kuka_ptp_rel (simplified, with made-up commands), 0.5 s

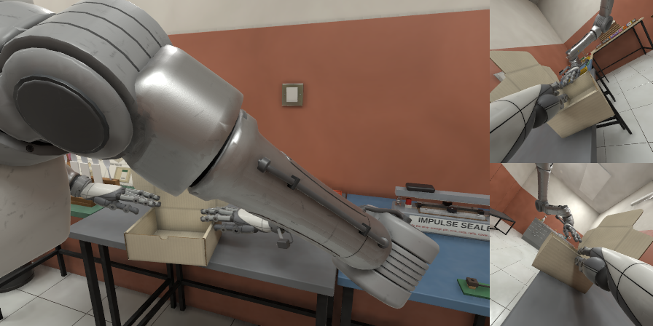R joints 29 46 -41 90 122 -52 -81, 555 -130 818, 2 55 -84, 3 84 55, 37, tips 30 104 101, 29 149 111, 5 166 110, -19 153 109. L joints 7 50 -28 126 72 -45 -29, 487 167 865, 14 -34 -93, -37 85 -37, 37, tips 30 -104 101, 29 -155 104, 4 -160 117, -19 -156 105. Torso joints 774. Base. Camera -112 -439 1265, 90 35 -28, 36 -93 -2

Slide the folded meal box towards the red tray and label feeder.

R: PTP_REL {A1 0.35, A2 -0.47, A3 -0.20, A4 -0.13, A5 -0.51, A6 0.69, A7 0.69}
R: GRIP(39.8)
R: SET_index({index_x 0.1, index_y 3.4, index_z -2.9})
L: PTP_REL {A1 -1.79, A2 -3.74, A3 0.61, A4 -9.59, A5 16.12, A6 6.84, A7 -21.09}
L: GRIP(37.1)
L: SET_middle({middle_x 0.0, middle_y 0.1, middle_z 0.1})
